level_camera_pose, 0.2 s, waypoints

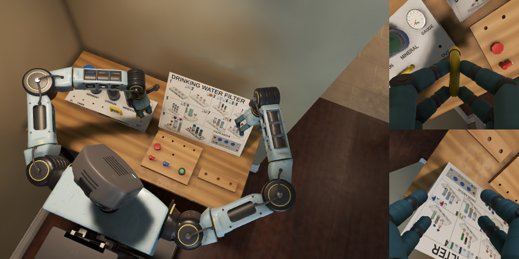R 290 1013 483, 0 100 0, -95 0 -32, 60, tips 19 -38 131, 19 38 131, -19 38 131, -19 -38 131. L -139 1114 591, 1 100 0, 56 0 -83, 6, tips 19 12 130, 19 -10 131, -19 -11 131, -19 11 131. Base. Camera 1322, 7 91 42, 100 -8 0
R572753371500600500405500468060t500500500i500500500m500500500r500500500 L465778398501600500556500417006t500500500i500500500m500500500r500500500 B500500500

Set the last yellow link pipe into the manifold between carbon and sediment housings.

Rr500499500 L453778403500600500586500450000t500486494i500522488m500521489r500478489
